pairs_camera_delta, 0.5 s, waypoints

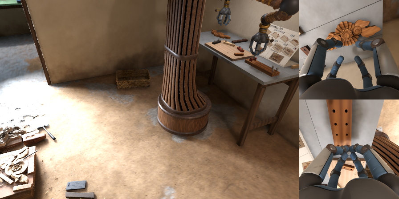R 915 -401 1765, 0 82 58, -92 -22 31, 11, tips 0 -15 179, 15 0 179, 0 15 179, -16 0 179. L 869 -908 2432, -1 81 58, -74 -40 54, 62, tips 0 41 179, 41 0 179, 0 -41 179, -41 0 178. Base. Camera 808, 1 -81 -58

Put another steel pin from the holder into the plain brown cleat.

R: position x=-80 y=-94 z=+130 rotation rx=+0.4 ry=-0.8 rz=+0.2 grip=-11 thumb thumb_x=+0 thumb_y=+6 thumb_z=-3 index index_x=-9 index_y=+0 index_z=-5 middle middle_x=+0 middle_y=-9 middle_z=-5 ring ring_x=+9 ring_y=+0 ring_z=-5 | L: position x=+0 y=+0 z=+1 grip=+1 thumb thumb_x=+0 thumb_y=+0 thumb_z=+0 index index_x=+0 index_y=+0 index_z=+0 middle middle_x=+1 middle_y=+0 middle_z=+0 ring ring_x=+0 ring_y=+0 ring_z=+0 | base forward=+0 left=+0 turn_left=+0.0
